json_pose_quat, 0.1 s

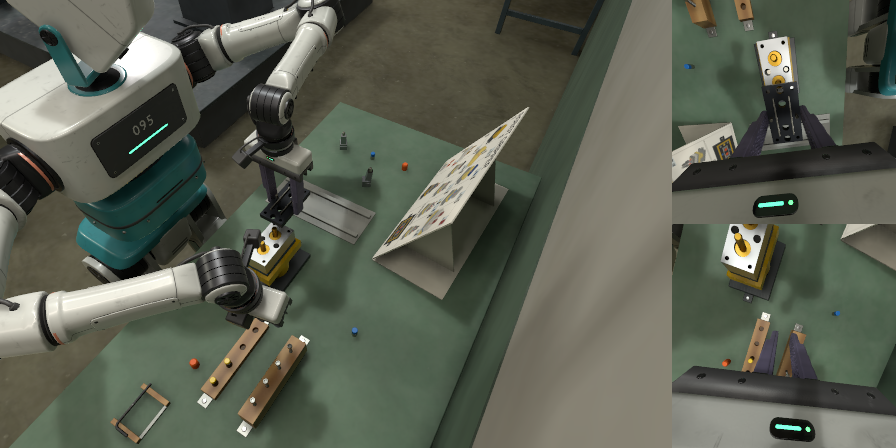R 501 -119 133, -1 24 -97, 98 18 4, 22. L 381 106 174, 0 1 -100, -100 0 0, 58. Base. Camera 781 -351 882, -31 52 -80, 86 52 1
{"right": {"position": [0.501, -0.119, 0.133], "rotation": [0.081, -0.633, -0.765, -0.092], "gripper": 0.022}, "left": {"position": [0.381, 0.106, 0.174], "rotation": [0.002, -0.709, 0.705, 0.004], "gripper": 0.058}, "base": [0.000, 0.000, 0.000]}

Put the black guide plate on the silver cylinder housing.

{"right": {"position": [0.530, -0.150, 0.120], "rotation": [0.027, -0.617, -0.785, -0.036], "gripper": 0.026}, "left": {"position": [0.383, 0.057, 0.180], "rotation": [0.001, -0.709, 0.706, -0.001], "gripper": 0.048}}
